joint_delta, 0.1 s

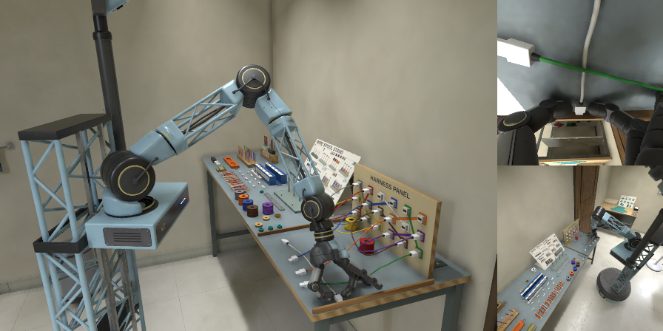R joints -40 59 -41 115 49 13 -52, 691 -36 6, 21 -38 -90, 92 38 5, 24, tips 0 -24 156, 30 126 156, 0 23 160, -30 124 157. Torso joints 566. Base. Camera 555 -997 719, -12 95 -29, 99 11 -4

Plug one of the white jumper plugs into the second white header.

R504502504497501498499501t500499502i500499501m500500500r500500500 B500500500
